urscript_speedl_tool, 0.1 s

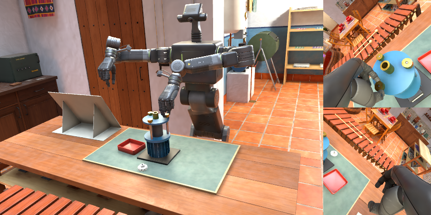R -295 329 1375, 0 100 0, -34 0 -94, 21, tips 15 22 124, 15 71 125, 6 44 74, -10 40 66, -22 39 60. L -10 448 1180, 0 100 0, 58 0 82, 8, tips 14 -31 124, 16 -64 125, 6 -44 70, -10 -40 62, -21 -39 56. Base. Camera 1519, -2 33 94, 100 7 0

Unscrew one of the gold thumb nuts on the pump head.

speedl(in_tool([-0.005, -0.002, 0.001, 0.00, 0.00, 0.00]), a=5) # right
rq_move(201) # right
set_thumb([0.000, 0.000, 0.000]) # right
set_index([0.000, 0.000, 0.000]) # right
set_middle([0.000, 0.000, 0.000]) # right
set_ring([0.000, 0.000, 0.000]) # right
set_little([0.000, 0.000, 0.000]) # right
speedl(in_tool([0.004, 0.003, 0.003, -0.01, 0.02, -2.02]), a=5) # left
rq_move(255) # left
set_thumb([0.000, 0.000, 0.000]) # left
set_index([0.000, 0.000, 0.000]) # left
set_middle([0.000, -0.001, -0.013]) # left
set_ring([0.001, 0.001, -0.015]) # left
set_little([0.000, 0.000, 0.000]) # left
set_base([0.000, 0.000, 0.00])
